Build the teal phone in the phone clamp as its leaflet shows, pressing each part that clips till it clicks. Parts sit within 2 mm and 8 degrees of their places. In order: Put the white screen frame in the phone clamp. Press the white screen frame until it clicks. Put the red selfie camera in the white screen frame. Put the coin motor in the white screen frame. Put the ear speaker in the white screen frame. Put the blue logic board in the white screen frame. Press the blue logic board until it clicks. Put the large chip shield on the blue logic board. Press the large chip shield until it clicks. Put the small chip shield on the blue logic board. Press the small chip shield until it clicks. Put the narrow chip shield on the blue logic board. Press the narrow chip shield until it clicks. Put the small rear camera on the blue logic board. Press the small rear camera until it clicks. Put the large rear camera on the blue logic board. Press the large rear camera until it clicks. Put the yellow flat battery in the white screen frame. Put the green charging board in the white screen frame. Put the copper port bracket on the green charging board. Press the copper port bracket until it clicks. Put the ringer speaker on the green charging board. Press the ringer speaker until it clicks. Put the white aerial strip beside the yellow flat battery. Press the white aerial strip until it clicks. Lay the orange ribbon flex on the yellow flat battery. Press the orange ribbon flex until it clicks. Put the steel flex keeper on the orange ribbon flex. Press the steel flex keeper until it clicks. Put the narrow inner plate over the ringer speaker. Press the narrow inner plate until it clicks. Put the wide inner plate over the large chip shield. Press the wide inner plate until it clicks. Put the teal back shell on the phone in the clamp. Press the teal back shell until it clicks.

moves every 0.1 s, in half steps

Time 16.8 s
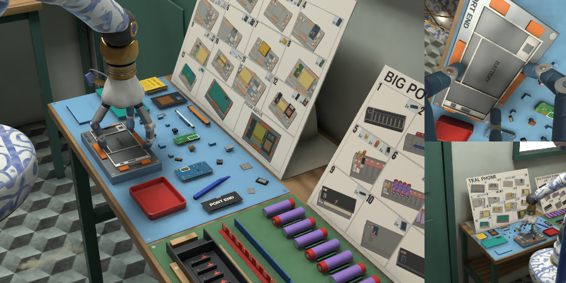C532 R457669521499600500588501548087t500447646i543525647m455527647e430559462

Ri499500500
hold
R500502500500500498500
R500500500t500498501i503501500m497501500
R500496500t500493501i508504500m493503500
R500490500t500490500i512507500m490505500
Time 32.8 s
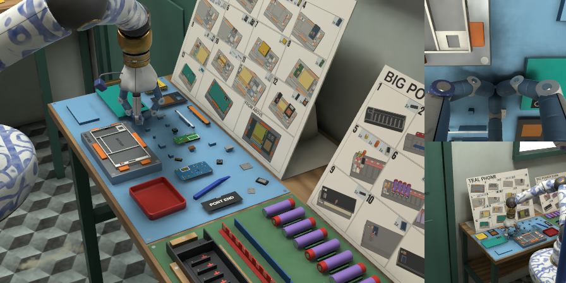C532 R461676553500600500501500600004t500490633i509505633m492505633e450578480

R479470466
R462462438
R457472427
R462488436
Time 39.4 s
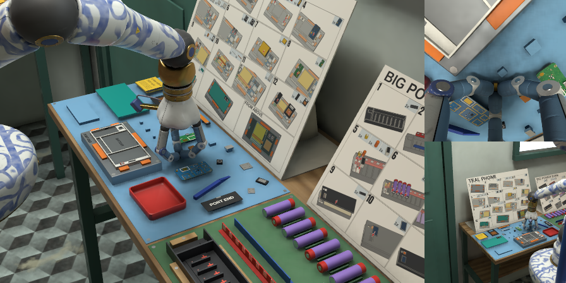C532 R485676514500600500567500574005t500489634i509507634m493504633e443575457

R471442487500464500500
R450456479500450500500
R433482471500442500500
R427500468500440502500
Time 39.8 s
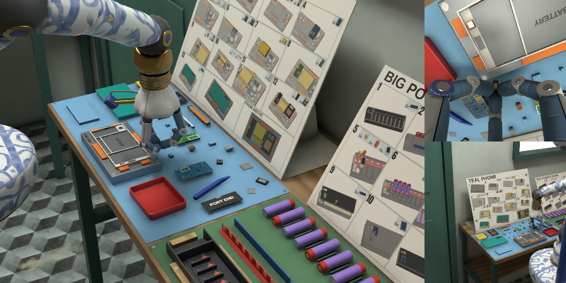C532 R474668509501600500534500594005t500489634i509507634m493504633e435569450

R431504471498440502500
R446506476498448502500
R463506484500458502500
R483506492500476502500
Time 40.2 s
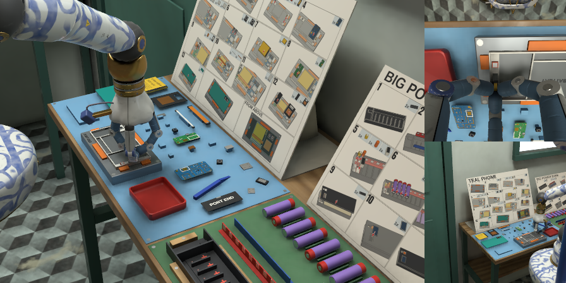C532 R463669504501600499499501600005t500489634i509507634m493504633e429568443

hold
hold
hold
R500504500i497496498m501500500
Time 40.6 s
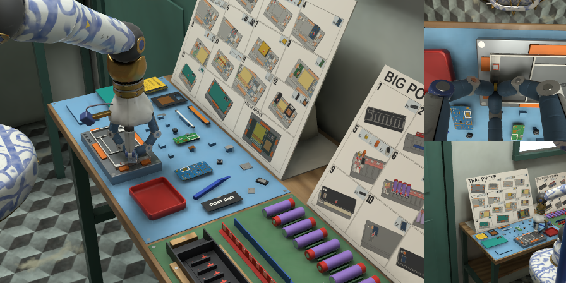C532 R463670504500600499498501600005t500489634i509507634m493504633e429568442

R498508498
R498508498502500500500
R500506500
hold
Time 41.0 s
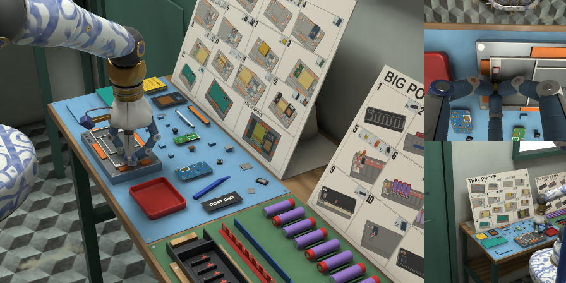C532 R463671504500600500498500600004t500489634i509507634m493504633e429569442

R500502500
hold
hold
hold
Rt500502499i499498499
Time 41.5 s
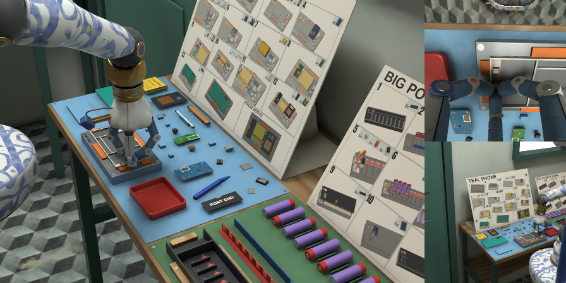C532 R463672504500600500498500600004t500489633i509507634m493505633e429569442

Rt500501500i499500500m501500500
Rt500499500i501501500m499501500
Rt500498500i502501500m498501500
Rt500496500i503501500m497501500
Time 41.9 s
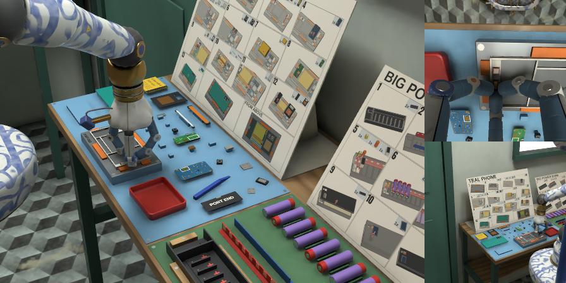C532 R463672504500600500498500600006t500489633i510508634m492505633e429569442

Rt500496500i503501500m497502500
Rt500496500i503501499m495503500
Rm496502500
Ri501500499
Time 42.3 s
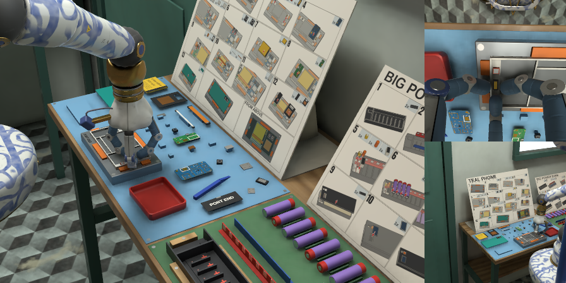C532 R463672504500600500498500600015t500484633i513509634m488508633e429569442

Rt500500499
R500498500i500499499
R500494500
R500486500
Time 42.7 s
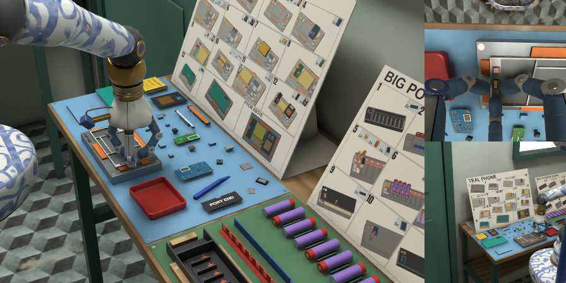C532 R463671504500600500498500600015t500484632i513508633m487508633e429569442

R500478500
R500480500
hold
hold
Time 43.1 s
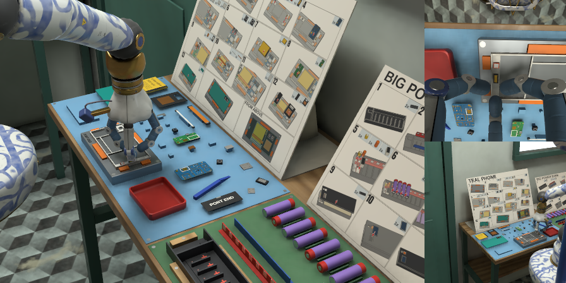C532 R463668504500600500498500600015t500484632i513508632m487508633e427568441

hold
R520502500500502500500t500495500i505503500m495503499
R546502501t500489500i510506500m490506499
R576500500t500485500i513508500m487507500
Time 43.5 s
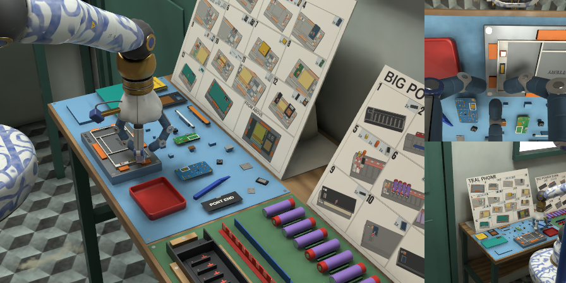C532 R468668504500600500499500600025t500479632i518510632m483510632e430570442

R599498498500502500500
R607500499
R599506498498502500500
R579522498498502498500m499501500
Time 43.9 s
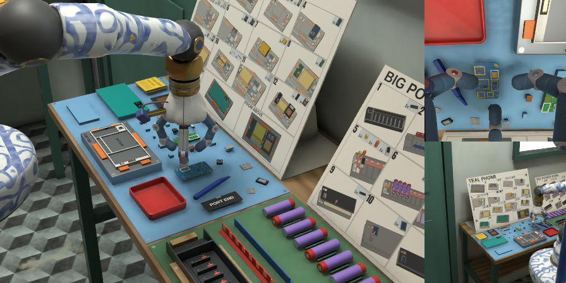C532 R492669504498600500500500600047t500468632i527516632m473515633e440579447

R552536499
R526526499
hold
R500500500500502498500
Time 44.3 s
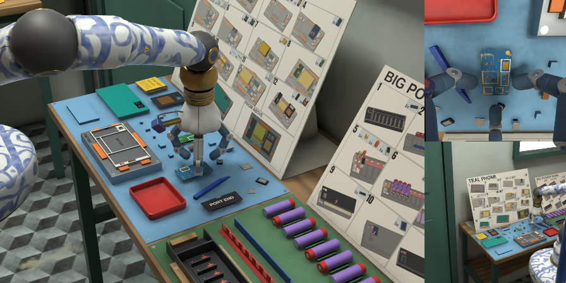C532 R497673504499600500501500600048t500468632i527516632m473516633e444584449

hold
hold
R500510500500498500500
R500518502
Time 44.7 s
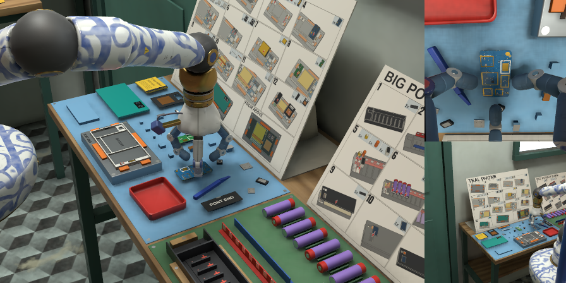C532 R497675504500600500501500600048t500468632i527516632m473516633e444584449

R502518502500498498500
R500514500
R500510500500500500500
R500506500
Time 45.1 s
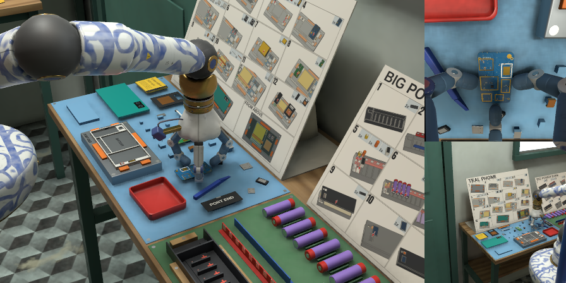C532 R497678504500600500500500600048t500468632i527516632m473516633e445586449

hold
hold
Rt500503500i498498500m503498500
Rt500505500i496497500m504497500
Rm504497500
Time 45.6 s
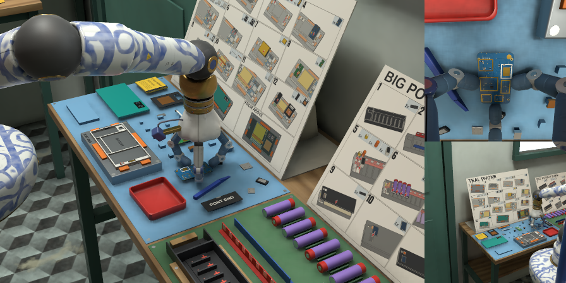C532 R497678504500600500500500600042t500470633i526515633m475514633e445586449

Rt500498501i501500500m505497500
Rt500501500i499499500m501500500
Rt500504499i496498498m503499498
Rt500506498i494497498m504498497
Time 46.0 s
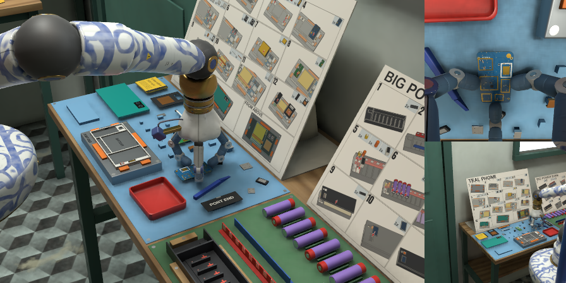C532 R497678504500600500500500600040t500471633i525515632m477513632e445586449

hold
Rm504497498
Ri496496498
hold
R500500500
R500494500
R496482502
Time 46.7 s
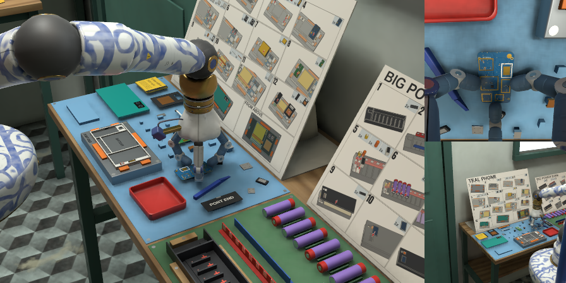C532 R497677504500600500500500600039t500472633i525515632m478513632e445585449

R477462506500500498500
R455448509502500496500
R424460514502500496500
R399484520502500496500
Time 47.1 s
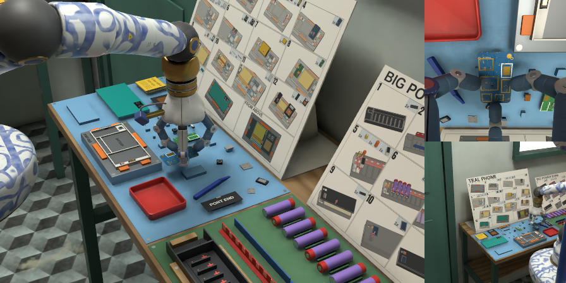C532 R487669506503600501500499600039t500472633i525515632m478513632e438576446

R391498523502498498500
R395504524504498498500
R418506518504500498500e475476493
R447508511e486488495
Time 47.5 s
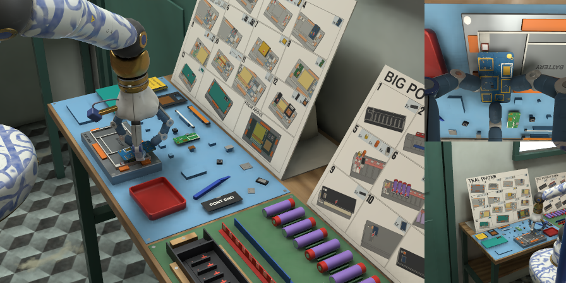C532 R466669510506600503500497600039t500472633i525515632m478513632e430568445

R473506505502500500500m503499499e494496497
hold
hold
R500500500
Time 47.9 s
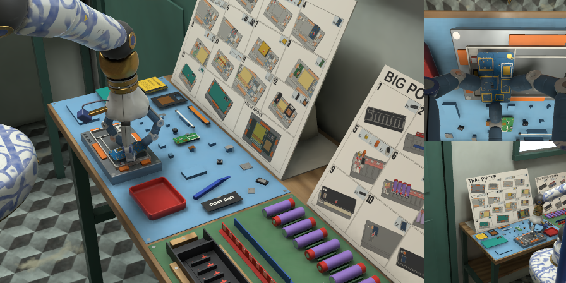C532 R462670511506600503500497600039t500472633i525515632m478513632e429567445

R500500500500500502500
R498504500
R498508500
R498508500
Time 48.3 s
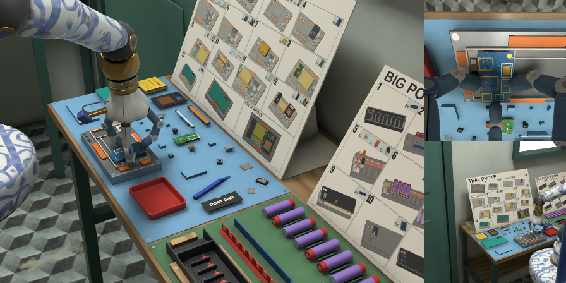C532 R462671511506600503500497600039t500472633i525515632m478513632e430568445

R500506500
R500504500
R500502500t500503499i497496498
Rt500501500i499499500m501500500
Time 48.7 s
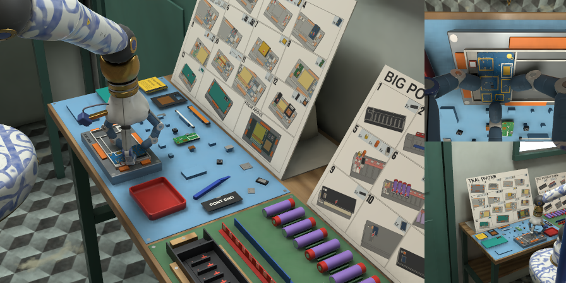C532 R462672511506600503500497600039t500472633i525515632m478513632e430568445

R500500500t500499500i501500500m499500500
Rt500498500i501501500m498501500
Rt500497500i502501500
Rt500497500i503502501m497502500
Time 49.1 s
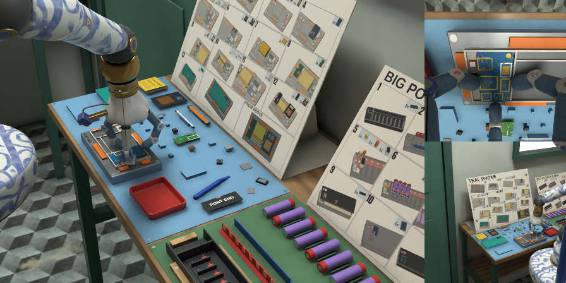C532 R462672511506600503500497600042t500470632i526516633m476514633e430568445

Rt500497500
Rt500497500i501501500
hold
R500496500t500497501
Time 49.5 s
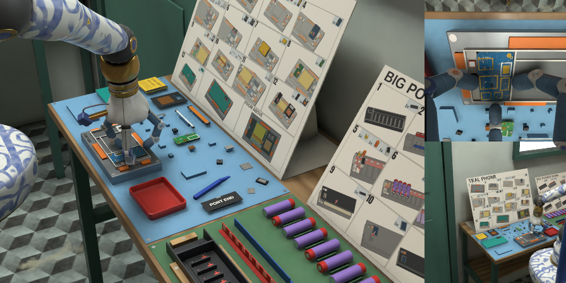C532 R462672511505600503500497600045t500469632i527516632m475515633e431568445

R500492500t500497501
R500486500497502506500t500499501m498501500
R500484500493502513500t500501500i500499500
R502488500
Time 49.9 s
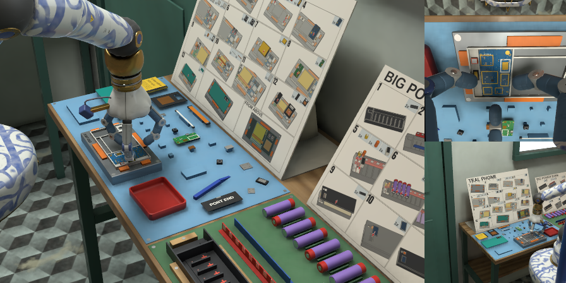C532 R462669511500600500501500600048t500467633i527516633m473516633e431568446

hold
hold
hold
R496504498t500503500i498499500m502498500
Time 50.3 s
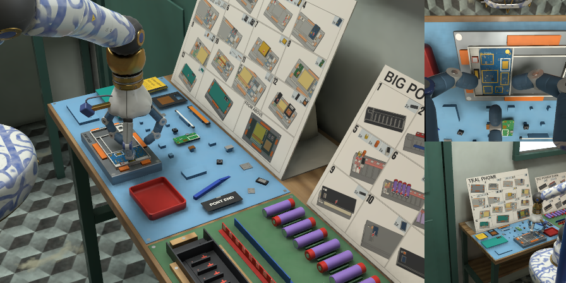C532 R462669511500600500501500600047t500468633i527516632m473516633e431568446

R492508497t500508500i493496500m507496500
R490510495t500511500i490494500m510494500
R492508495t500510500i490494500m511494500
R492506497t500507500m507496500
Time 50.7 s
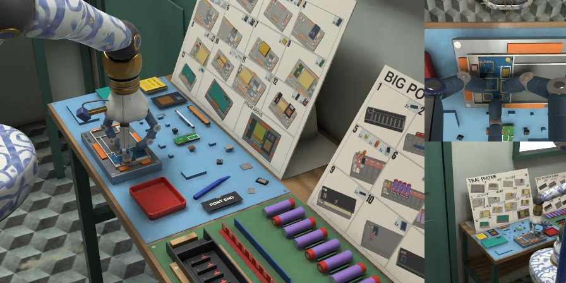C532 R460671510500600500501500600024t500479633i517510633m483510633e431568445

R492504497t500504497i494497496m506497496
Rt500499500i498499500m502499500
R496500498t500502501i498499501m502499501
R496504498t500503501
